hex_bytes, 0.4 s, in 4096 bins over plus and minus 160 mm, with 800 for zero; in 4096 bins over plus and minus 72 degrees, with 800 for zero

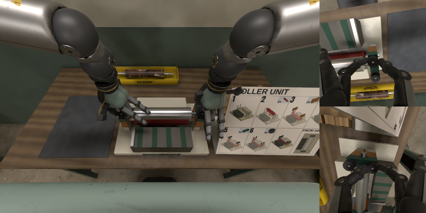R 163 424 262, 0 100 0, 20 0 -98, 21, tips 0 -20 144, 23 99 133, 0 18 146, -23 99 132. L -147 423 261, 0 100 0, -98 0 21, 21, tips 0 21 144, 23 -101 131, 0 -18 146, -23 -101 131. Base. Head 0 55. Camera 558, 0 82 57, 100 0 0

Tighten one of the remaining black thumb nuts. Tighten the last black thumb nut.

8017FF7FC7FF80AD0CF4A8007E481280079384A80083181C80079F8498008008007FD7FFD0EF4F8007EC7FC8008518418008117FE800863847800800800800800
